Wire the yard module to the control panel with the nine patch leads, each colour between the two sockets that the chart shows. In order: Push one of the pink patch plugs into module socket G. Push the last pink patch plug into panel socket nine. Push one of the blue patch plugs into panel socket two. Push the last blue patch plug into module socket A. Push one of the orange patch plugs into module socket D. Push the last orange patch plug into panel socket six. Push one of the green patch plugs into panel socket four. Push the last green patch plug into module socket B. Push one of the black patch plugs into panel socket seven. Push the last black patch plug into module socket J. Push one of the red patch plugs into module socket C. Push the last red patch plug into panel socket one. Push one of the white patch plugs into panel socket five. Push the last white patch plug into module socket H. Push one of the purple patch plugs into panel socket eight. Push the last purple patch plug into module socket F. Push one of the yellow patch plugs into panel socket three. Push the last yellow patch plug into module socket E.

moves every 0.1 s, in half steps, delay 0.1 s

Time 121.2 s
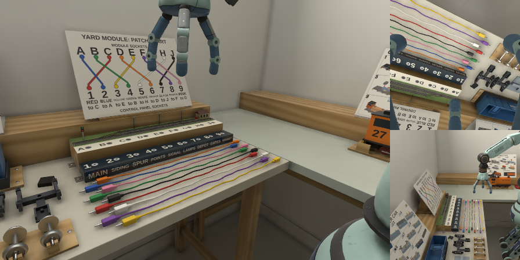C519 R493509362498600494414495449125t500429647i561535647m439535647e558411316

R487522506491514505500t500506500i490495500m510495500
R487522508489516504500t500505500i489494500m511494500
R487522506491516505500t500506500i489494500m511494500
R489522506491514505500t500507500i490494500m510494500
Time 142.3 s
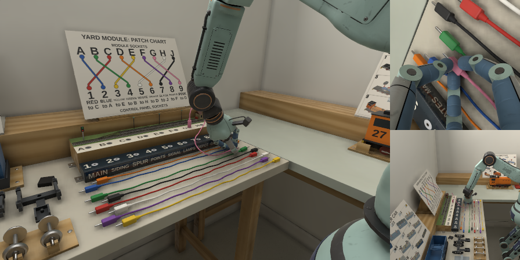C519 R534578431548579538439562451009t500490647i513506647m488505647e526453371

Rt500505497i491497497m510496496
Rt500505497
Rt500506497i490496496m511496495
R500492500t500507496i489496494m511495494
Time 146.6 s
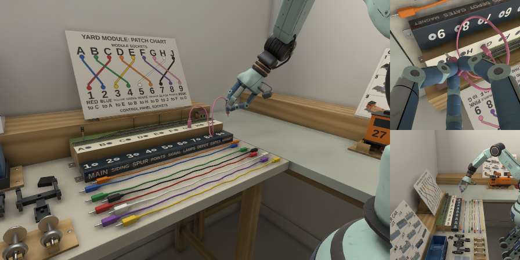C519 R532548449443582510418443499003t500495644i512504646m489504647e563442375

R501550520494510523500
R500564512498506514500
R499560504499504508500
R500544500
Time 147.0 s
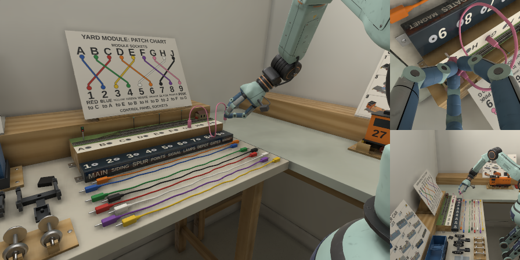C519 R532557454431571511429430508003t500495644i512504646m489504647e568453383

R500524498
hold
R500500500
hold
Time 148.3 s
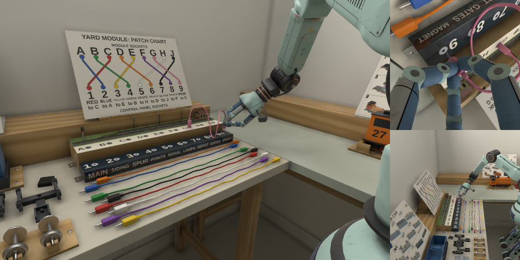C519 R532564454430570512430429509003t500495644i512504646m489504647e568458386

R498506502
R495504503
R495504503
R498506502
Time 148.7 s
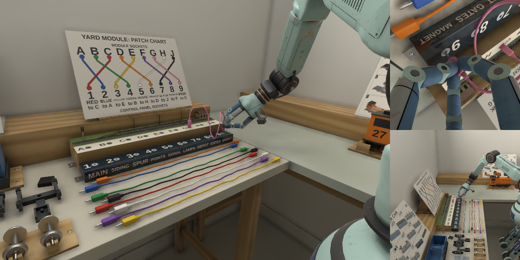C519 R531566455430570512430429508003t500495644i512504646m489504647e568460387

R498506500
R498508500
R500510500
R500510500
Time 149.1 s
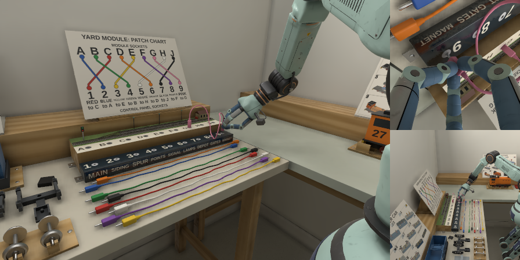C519 R531567455430570513430429508003t500496644i512505646m489504647e568460387

R498508502t500503499m515495492
hold
hold
hold
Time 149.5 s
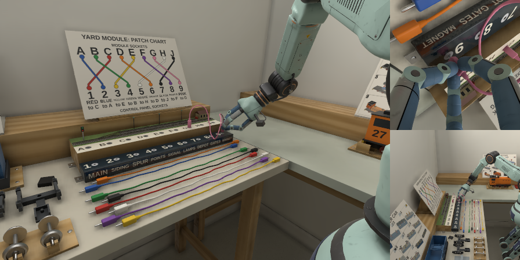C519 R531568455430570512430429508003t500496644i512505646m489504647e568461388

R500502500t500502499i493497496m508497496
R500498500498500498500t500500499i499500500m501500500
R496494499496500485500t500498500i502501500m498501500
R492490501494500473500t500496500i503502500m497502500
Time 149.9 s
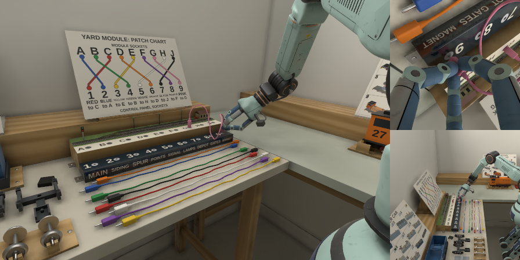C519 R531568455430571512430429508004t500495644i513505647m489504647e568461387

R492488501493500467500t500491501i504503499m496503499
R492488501493500465500t500491502i504504500m497504500
R492488501493502465500t500493502i500502500m499502500
R492488501495502465500m500501500
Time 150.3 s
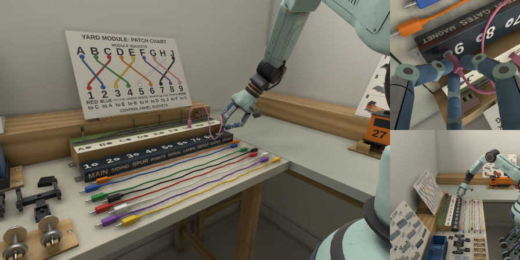C519 R530566455448585508416447511016t500487645i517508646m485507647e561455384

R492490501493500465500t500498501
R490488500493500467500
R490490500493500467500
R492490501493500465500t500505500i496498500m505498500
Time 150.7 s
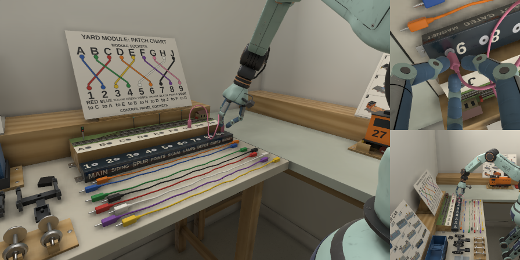C519 R528564455471596505405471513018t500484647i515509646m485508647e554453382

R494494501493500465500
R496498501495502467500t500505500i496498500m505497500
R498500500497502479500t500501500i499500500m502499499
R498502500t500504498i495497497m506496497
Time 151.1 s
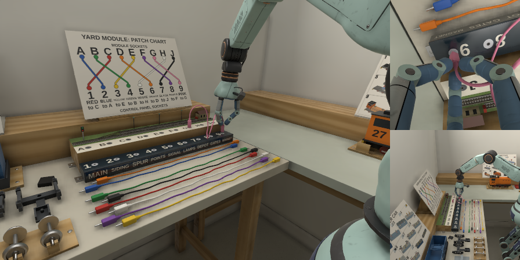C519 R528562455497600500401497514009t500488647i512507647m489506647e546455382

R500506500t500501500i498498500m501500500
R500510498t500504499i495497498m505497498
R500514498t500507496i491495495m510495494
R500518500t500511494i487493492m514492491
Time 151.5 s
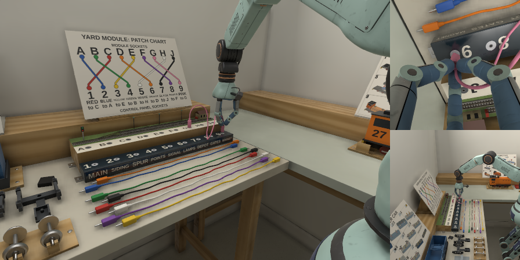C519 R528563455500600500401500515004t500490646i510505646m492505646e545457382

R502520500t500508496i489494494m511494494
R502524498t500507497i490495495
R504524499
R502522498
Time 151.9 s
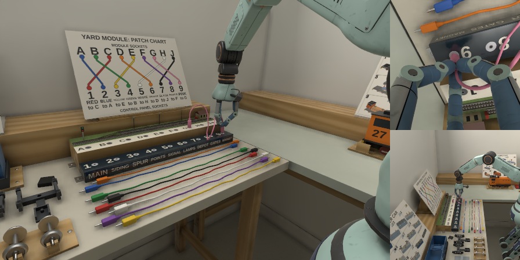C519 R528565455499600500401499515003t500492645i510505645m492505646e545457382

R502518498t500506497m509494495
Ri491496496m508494495
Rt500505497i492496496
Rt500505498m507495496
R502516498i493497497
R502508498t500501499i496499498m504497498
R502498498t500495500i501502500m497501500
R502490498t500490501i505504501m492504501
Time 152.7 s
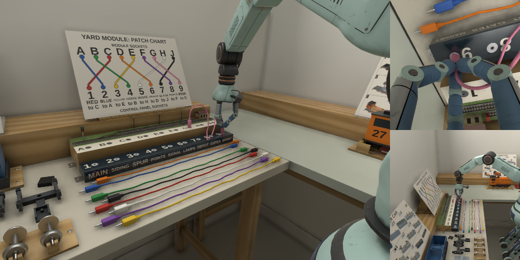C519 R528565455499600500401499515003t500492646i510505645m492505646e545457383

R500484498t500490501i507504501m491504501
R500488500t500494501i505503501
Rm497502500
R500500500
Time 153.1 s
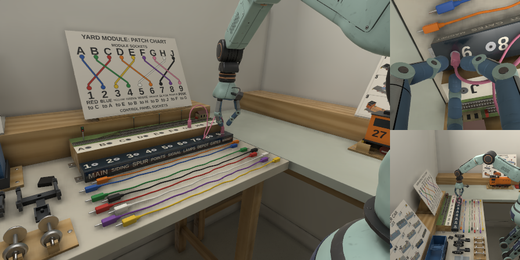C519 R528563455500600500401500515021t500481647i516509646m484509647e546456382

hold
R500496500
R500478498500496498500
R501456496501492496500
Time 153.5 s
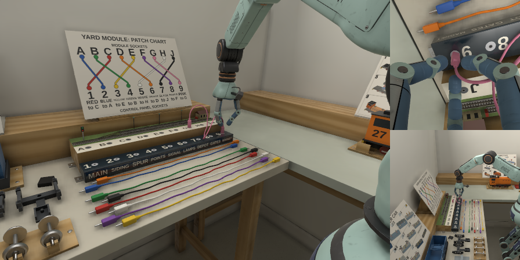C519 R528562455500600500401500515021t500481647i516509646m484510646e546456382

R503432492503490492500
R503418490503486490500
R503444482504478486500
R501484478505472483500
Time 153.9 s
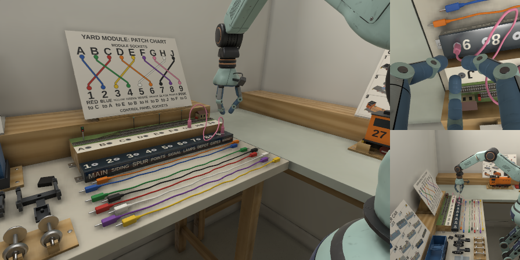C519 R529547453506600503400505504021t500481647i516509646m484510646e545446375

R500508476505470483500
R500520474507470481500
R498526471507468481500
R500530472507470481500
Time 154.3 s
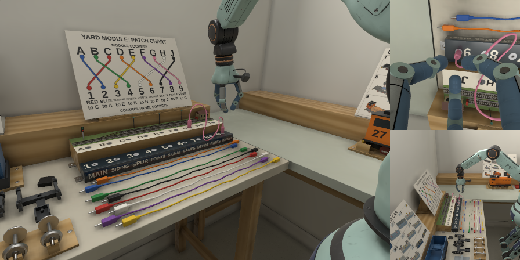C519 R529549448516598509403518485022t500481647i516509646m484510646e543443371

R500528474507470481500
R500528474507470481500
R500526474507470481500
R500524476507470481500
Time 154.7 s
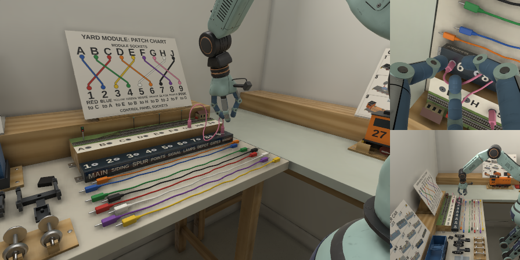C519 R530555442527594519412532464022t500481647i516509646m484510646e539441368

R501524478507470481500
R500524476507470483500
R500524476505470483500
R501524478505472483500
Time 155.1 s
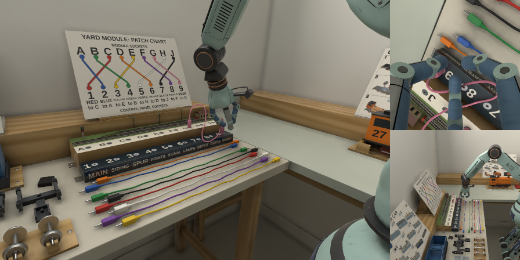C519 R530560437534589531428546448022t500481647i516509646m484510646e535440365

R501520482506476485500
R500514486506482489500
R499508492503490494500
hold
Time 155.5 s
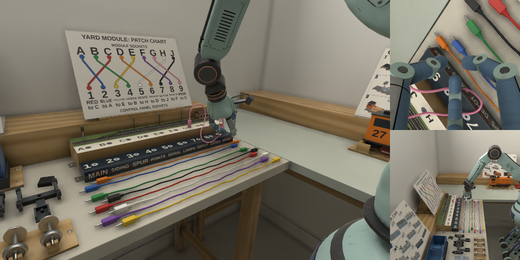C519 R531564434537583541445555438022t500481647i516509646m484510646e532441364

R500500500
hold
R502502500
R509514509500498498500
R517528519503498496500
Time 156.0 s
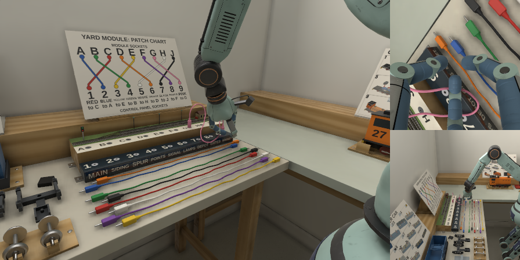C519 R531565434537583542446556437022t500481647i516509646m484510646e532441364

R523538524507498495500
R524540526507498493500
R519536519
R510528512502500498500
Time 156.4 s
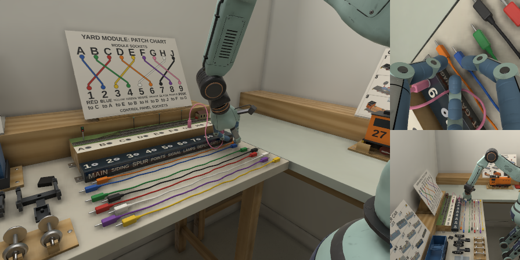C519 R536574439539580546449560439022t500481647i516509646m484510646e531449371

R503522505
R502522500
R500516500
R500510500t500506499i496498500m504498500
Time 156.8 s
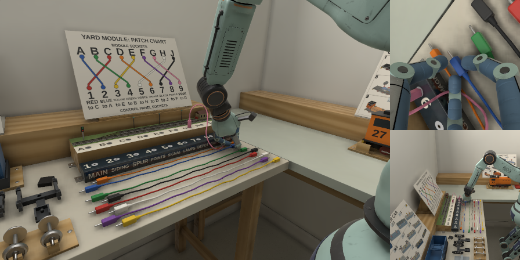C519 R537578440540579546449561439021t500481647i516509646m483509646e531452373

R500506500t500506500
Rt500505500
Rt500505500i496499500m504499500
Rt500505500i501502501m499502501
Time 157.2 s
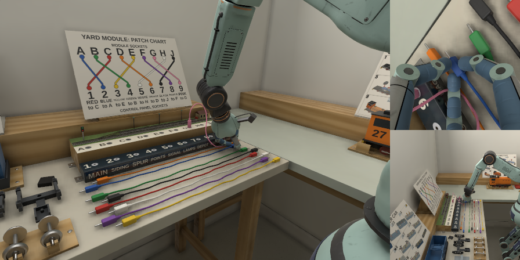C519 R536579440539579546449561439012t500487647i513506646m486506646e531453373

Rt500505500i501502500
Rt500502499i497500499m503500499
Rt500505497i491497497m508497497
Ri491496497m509497497
Rt500506497i491496496m509497496
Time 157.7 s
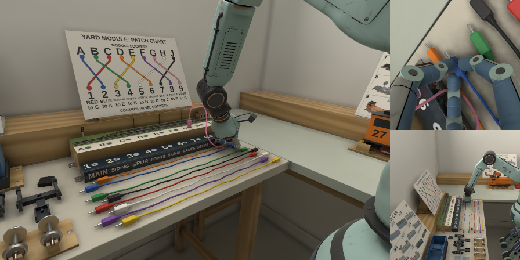C519 R537579440540579546449561439008t500491646i512506646m487505646e531453373

R500492500t500506497i490496495m510496496
R500478500t500507497i489495495m511496495
R502468498t500505497i488495494m512495494
R505466495499502504500t500505497i487494493m513495493
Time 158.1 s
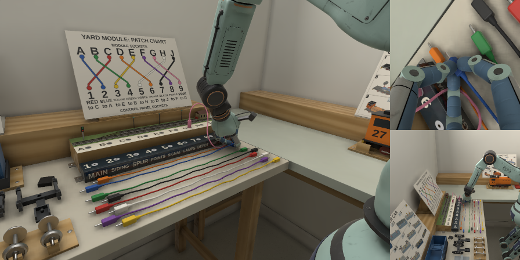C519 R536575440540579546449561439005t500494645i512505646m488505646e531450372

R507468493497506510500t500505497i486494493
R512468490493510517500
R516462486490514523500
R521456483490516525500
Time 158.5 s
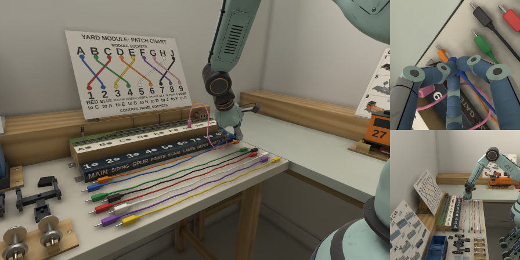C519 R538569438536583543443556440004t500495644i511504647m488505646e535444369

R521452481490516527500
R521452481488516528500
R521452481488516528500
R521452481490516527500
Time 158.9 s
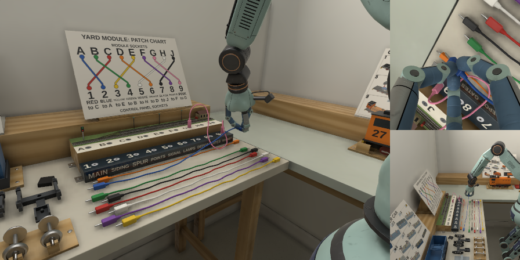C519 R542559434522592532426538444004t500495644i511504647m488505646e544433362

R521454483490516527500
R519456483490516527500
R516462486490514523500
R512472488491510517500
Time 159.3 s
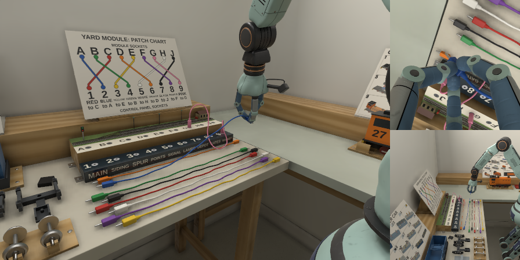C519 R547548429505597523413516453004t500495644i511504647m488505646e554425354

R507484493495504509500
R502494498499502504500
hold
hold
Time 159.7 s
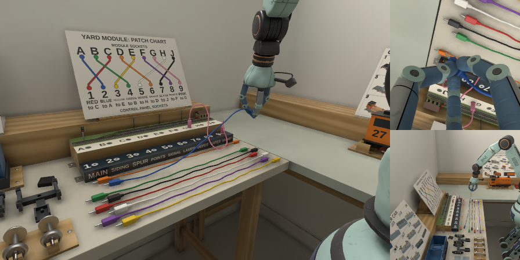C519 R548545428500598521411509456004t500495644i511504647m488505646e555424352

R500500500498500500500
R490500497498500502500
R473500490499502508500
R450500482496506512500
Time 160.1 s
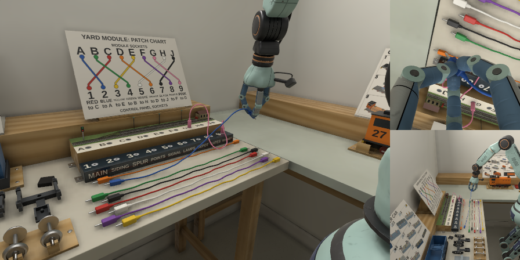C519 R547545428499598520411508456004t500495644i511504647m488505646e555424352

R429500475495510517500
R413500471495512521500
R406500465492512523500
R404500465492512525500
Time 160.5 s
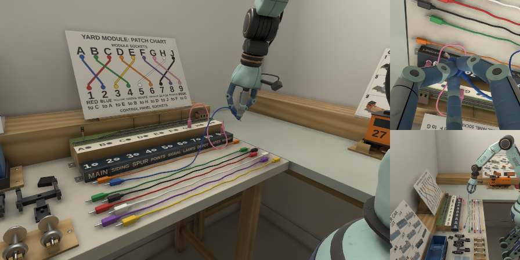C519 R532545422489598517408496462004t500495644i511504647m488505646e552423350

R402498465492512525500
R404498465492512525500
R402500465492512525500
R404500467494512525500i486495492m513495493
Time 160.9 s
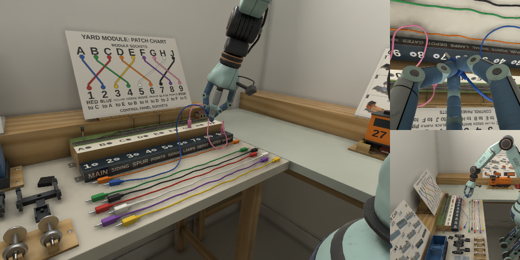C519 R508545413471595513407476473004t500495644i511504647m488505646e547423348

R402500467494512525500
R404500465492512525500
R404500465492512525500
R404500465492512525500
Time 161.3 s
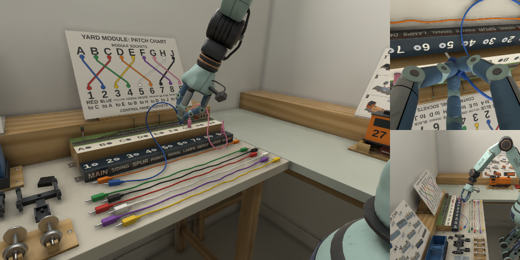C519 R487545406456589512411458484004t500495644i511504647m488505646e541425347

R403500463492512525500
R404500465494514525500
R406500465494514525500
R412512468492512525500
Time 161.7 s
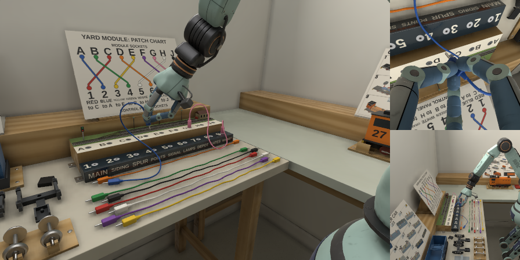C519 R468545399444582512417445494004t500495644i511504647m488505646e536426347

R429534475494510523500
R452554483495508519500
R477566492496508514500
R492564499498506510500
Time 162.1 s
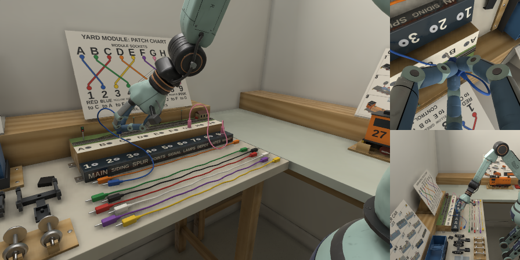C519 R452551393433573513427432503003t500495644i511504647m488505646e527433351

R498550500
R500534500
R500516500
hold
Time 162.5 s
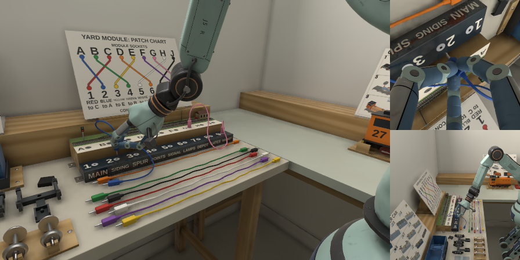C519 R451563393430570514430429506003t500495644i511504647m488505646e522441357

hold
R502506500500500502500
R500512500
R500512502
